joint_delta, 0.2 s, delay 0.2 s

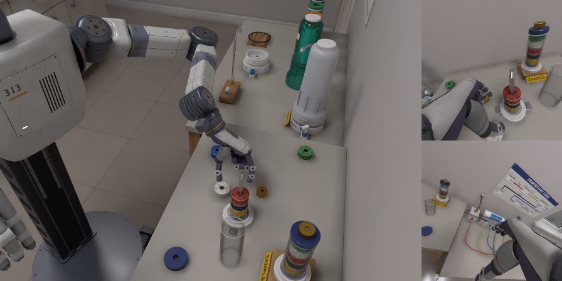R joints 120 60 -76 113 90 -98 52, 472 -257 416, 0 0 -100, 100 0 0, 96, tips 15 -12 123, 21 106 124, 4 106 125, -13 107 122, -28 104 102. L joints 57 61 -67 123 34 -74 104, 547 231 94, 22 -34 -91, -84 -54 0, 44, tips 15 -6 124, 15 -86 126, 7 -43 73, -10 -41 63, -22 -39 56. Torso joints 672. Base. Camera 843 -305 800, -42 60 -68, 81 58 1

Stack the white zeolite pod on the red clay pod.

R500500500501499500501500 L445539461552423527563499t500499500i500500500m500500501r500500502l500499503
